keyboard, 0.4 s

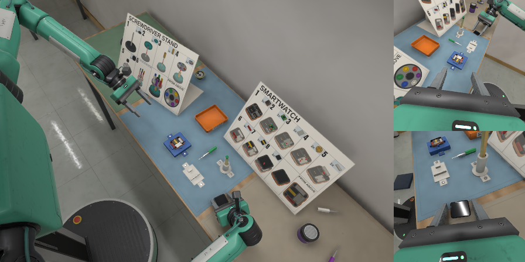R 98 1005 310, -31 67 68, 91 0 42, 59. L -203 848 624, 66 64 -40, -52 0 -85, 60. Base. Camera 1021, 0 85 52, 100 -1 0

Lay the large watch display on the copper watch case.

R> x3
